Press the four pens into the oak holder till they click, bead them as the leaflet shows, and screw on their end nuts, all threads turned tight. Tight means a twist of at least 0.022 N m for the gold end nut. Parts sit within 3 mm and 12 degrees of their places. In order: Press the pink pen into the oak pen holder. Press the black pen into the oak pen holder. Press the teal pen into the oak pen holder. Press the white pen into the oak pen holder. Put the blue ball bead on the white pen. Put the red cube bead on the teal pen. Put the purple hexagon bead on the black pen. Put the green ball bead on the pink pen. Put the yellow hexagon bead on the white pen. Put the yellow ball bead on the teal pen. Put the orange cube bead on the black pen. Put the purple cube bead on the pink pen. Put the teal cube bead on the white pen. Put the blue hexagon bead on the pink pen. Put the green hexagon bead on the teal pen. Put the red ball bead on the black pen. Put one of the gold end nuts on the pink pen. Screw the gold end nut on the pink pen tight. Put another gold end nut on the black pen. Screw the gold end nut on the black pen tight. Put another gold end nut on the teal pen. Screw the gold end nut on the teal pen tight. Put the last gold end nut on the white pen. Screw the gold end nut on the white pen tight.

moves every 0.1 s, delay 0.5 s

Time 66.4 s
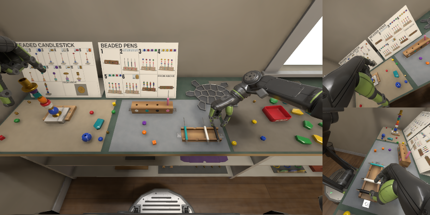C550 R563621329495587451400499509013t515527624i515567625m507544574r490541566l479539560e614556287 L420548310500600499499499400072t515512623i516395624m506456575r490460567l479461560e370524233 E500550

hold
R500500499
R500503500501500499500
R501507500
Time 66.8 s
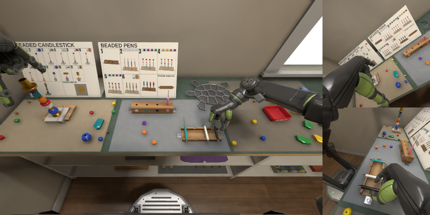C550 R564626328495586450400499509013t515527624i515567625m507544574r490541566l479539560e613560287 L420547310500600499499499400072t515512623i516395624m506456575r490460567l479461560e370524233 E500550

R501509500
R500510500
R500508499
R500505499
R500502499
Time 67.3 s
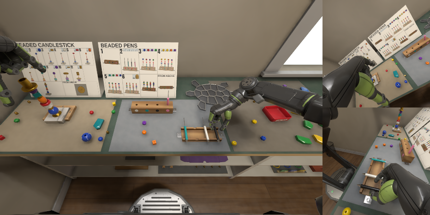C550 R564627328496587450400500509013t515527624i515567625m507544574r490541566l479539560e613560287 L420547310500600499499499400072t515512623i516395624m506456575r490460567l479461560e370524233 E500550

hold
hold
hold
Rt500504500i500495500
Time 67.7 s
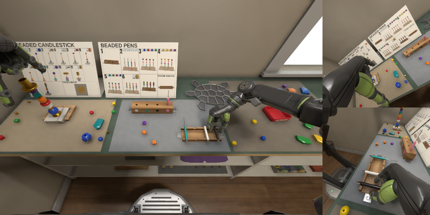C550 R564632328496587450400500509013t515527624i515567625m507544574r490541566l479539560e612562288 L420548310500600499499499400072t515512623i516395624m506456575r490460567l479461560e370524233 E500550

hold
Ri500495500
Rt500503500i501495500
Rt500503500i501495500
Rt500503500i501495500
Rt499503500i500495500
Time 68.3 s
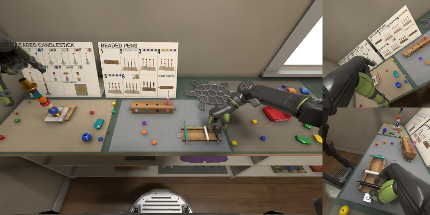C550 R564632328496587450400500509013t515527624i515566625m507544574r490541566l479539560e612563288 L420547310500600499499499400072t515512623i516395624m506456575r490460567l479461560e370524233 E500550

Rt499503500i500495500
Rt499500500i500497500
Rt501511497i502488495m500500498r500500499l500500499
Rt502522491i504478489m500500497r500500497l500500497
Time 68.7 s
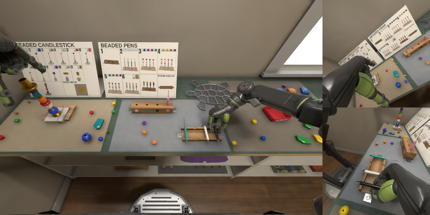C550 R564632328496587450400500509005t516532624i516559626m507544574r490541566l479539560e612563288 L420547310500600499499499400072t515512623i516395624m506456575r490460567l479461560e370524233 E500550

Rt504530486i506472484
Rm500500497r500500497
Ri505471484m500500497r500500497l501501498
Rt504528488m500500497l501501498
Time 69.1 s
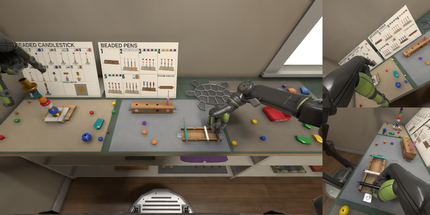C550 R564632328496587450400500509002t515533624i516556626m507544574r490541566l479539560e612563288 L420547310500600499499499400072t515512623i516395624m506456575r490460567l479461560e370524233 E500550

Rm500500497r500500497l501501498
Ri506471485m500500497r500500497l500500498
hold
R500497500t504528487m500500497r499501497l500500498
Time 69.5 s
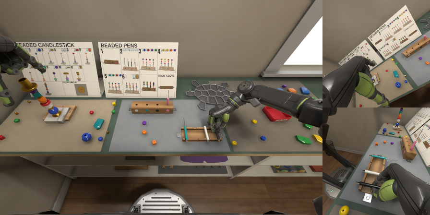C550 R564632328496587450400500509000t515536623i517554625m507544571r490541563l479539557e612563288 L420548310500600499499499400072t515512623i516395624m506456575r490460567l479461560e370524233 E500550

R500487499
R499476499501500500500t504525489i505474487m500500497l500501498e506486496
R494467499503500500500t503518494i503482492m500500497r500501498e508481495
R486464498506500500500t502512496i502487495m500501498
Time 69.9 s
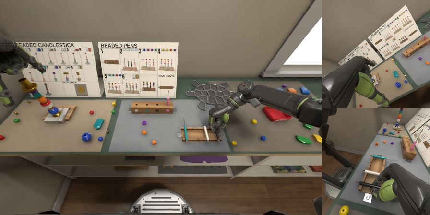C550 R564632328496587450400500509000t515536624i516554625m507544567r491541560l479540554e612563288 L420547310500600499499499400072t515512623i516395624m506456575r490460567l479461560e370524233 E500550

R478472497511500500500r500501499l500501499
R473483497516500500500t504512496i496486494r500502499
R469490496517500500500t505513496i501486494
R468492496518500500500t505515495i503485494r500501500
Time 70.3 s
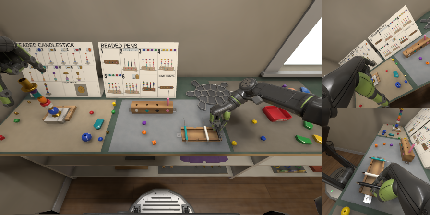C550 R564627328496587451400500509000t515535624i516554625m507544564r490541557l479541552e613560287 L420548310500600499499499400072t515512623i516395624m506456575r490460567l479461560e370524233 E500550

R467493497518500500500t504514496i503487495e503491497
R468493499518500501500t503516495i502486494
R469493501519500501500
R470493503519500500500t503519493i502483492
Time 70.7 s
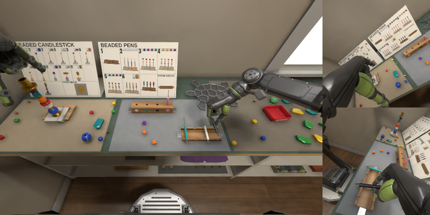C550 R555615328496594466400499509000t514535624i516554625m507545562r490542556l478542551e617553283 L421547310500600499499499400072t515512623i516395624m506456575r490460567l479461560e370523233 E500550

R471494506518500500500i503483493
R472495509518500501500
R473495512518500501500t502518493
R474495514519500500500t502519493i503481492
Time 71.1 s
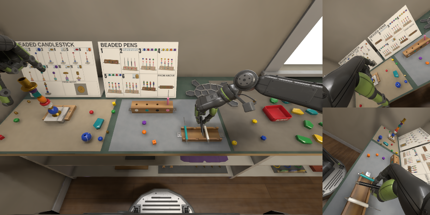C550 R541612329496600492400497508000t516534624i517554625m507545562r490543556l478542551e619550282 L420547310500600499499499400072t515512623i516395624m506456575r490460567l479461560e370523233 E500550

R475496517519500500500t502520492i504479490
R476496519519500500500t503523491i503476488
R477496520519500500500t505524490i500475487
R477496521519500500500t507527488i503473485
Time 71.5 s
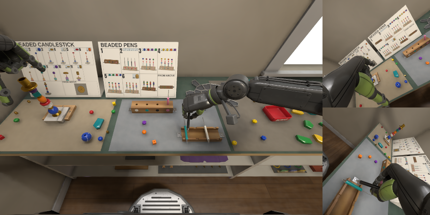C550 R528610333496598520400495507000t516535624i516554625m507545563r490543556l478542551e616548285 L420547310500600499499499400072t515512623i516395624m506456575r490460567l479461560e370523233 E500550

R478496522519500500500t508529487i505472485
R477496521519500501500i506473485
R477497521519500500500
R478497521519500500500
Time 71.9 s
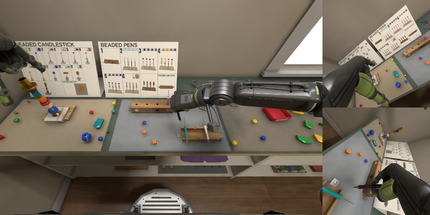C550 R516608341496588547400493505000t514536623i519554625m507545563r490543556l478542551e610549292 L421547310500600499499499400072t515512623i516395624m506456575r490460567l479461560e370523233 E500550

R480499520518500500500
R483501517516500500500
R490504510510500500500
R497506503
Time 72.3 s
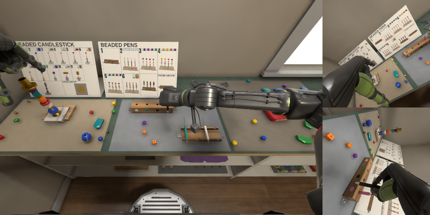C550 R505606352496572569400492503000t515535624i516554625m507545563r490543556l478542551e603559297 L421547310500600499499499400072t515512623i516395624m506456575r490460567l479461560e370523233 E500550

R501504499
hold
hold
hold
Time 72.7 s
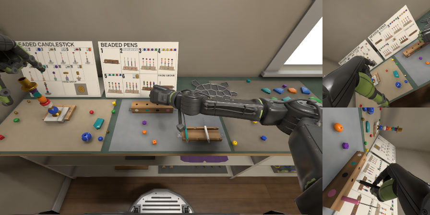C550 R496605361496552585400492501000t517535624i516553625m507545563r490543556l478542551e594571300 L421547310500600499499499400072t515512623i516395624m506456575r490460567l479461560e370523233 E500550

R501501500
R502503501
R502506501
R502509500
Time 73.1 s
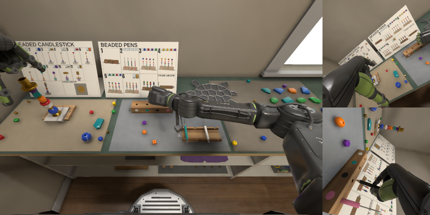C550 R495607362496549587400492501000t517535624i516553625m507545563r490543556l478542551e593574300 L421547310500600499499499400072t515512623i516395624m506456575r490460567l479461560e370523233 E500550

R500511498
R499511497t504530486i506474486
R499511497
R500509498
R501506498
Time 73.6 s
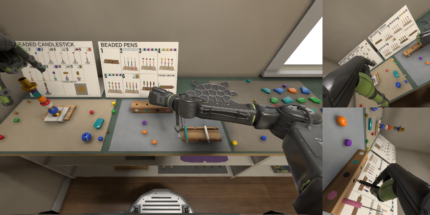C550 R495609363496550587400492501000t517535624i516553625m507545563r490543556l478542551e593575299 L421547310500600499499499400072t515512623i516395624m506456575r490460567l479461560e370523233 E500550

R501503498t504523491i504480491
Rt503514495i502488495m500500499
Ri502489496
Ri502488495
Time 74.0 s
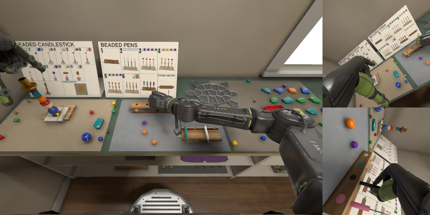C550 R495614362497550587400492501000t516535624i516553625m507545563r490543556l478542551e592579298 L421547310500600499499499400072t515512623i516395624m506456575r490460567l479461560e370523233 E500550

Rt502513496m500500501
R501499499
R501501499
R501503499
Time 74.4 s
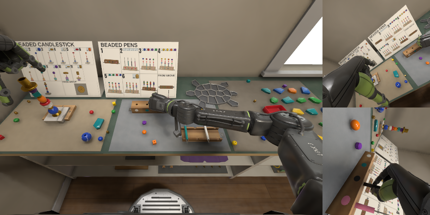C550 R495617362497549587400492501000t516535624i516554625m507545562r490543556l478542551e592581297 L421547310500600499499499400072t515512623i516395624m506456575r490460567l479461560e370523233 E500550

R501505499
R501505499
R501505499t504515495i503486495e499501499
R501505498t504518494i503482493e499501499
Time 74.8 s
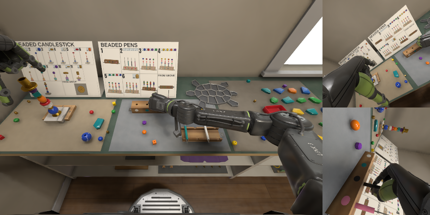C550 R495617362496549587400492501000t516535624i516555625m507545563r490543556l478542551e592581297 L421547310500600499499499400072t515512623i516395624m506456575r490460567l479461560e370523233 E500550

R501506498t505521492i504479491e499503498
R501508498t505523491i504476489
R501509498t507526489i506474487
R501511498499500500500t507528487i506471485
